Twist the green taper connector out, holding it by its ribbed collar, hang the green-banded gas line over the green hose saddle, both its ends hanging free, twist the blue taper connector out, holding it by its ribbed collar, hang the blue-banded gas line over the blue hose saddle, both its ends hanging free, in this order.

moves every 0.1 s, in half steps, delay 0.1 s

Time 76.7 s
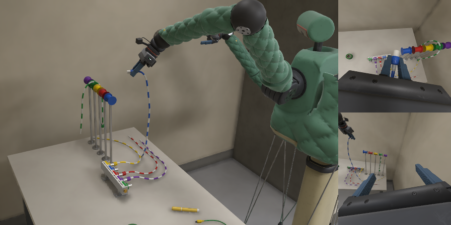C525 R550617805409507460461456581110e688703815 L463628636437576487479500598018e571544548

L502450496
L504456500500502502500
L506464504
L504478504500502500500
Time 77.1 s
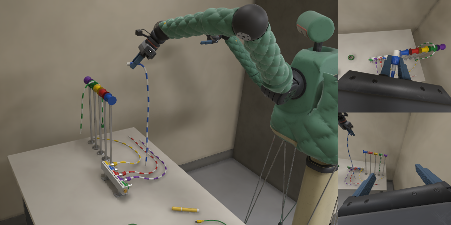C525 R549617804409507460461456581110e688703815 L462619636436576488481500598018e573547544

hold
hold
hold
hold
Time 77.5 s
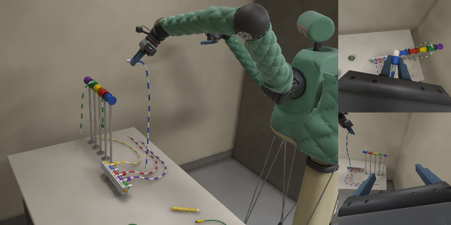C525 R550617805408507460461456581110e688703815 L462617637437576488482500598018e573547544

hold
hold
L508496500
hold
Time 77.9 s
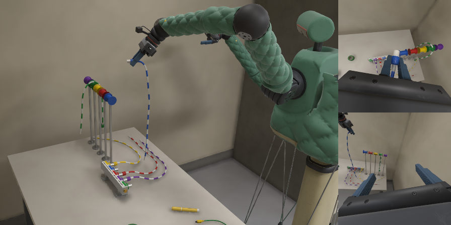C525 R550617804408507460461456581110e688703815 L462617636437576488481500598018e573547544

hold
hold
hold
hold
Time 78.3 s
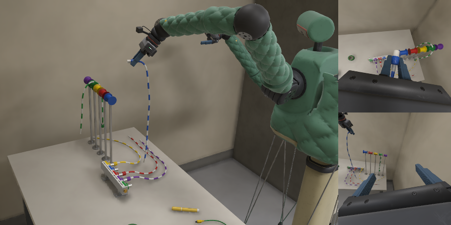C525 R550617804408507460461456581110e688703815 L463617636437576488481500598018e573547544

hold
hold
hold
hold
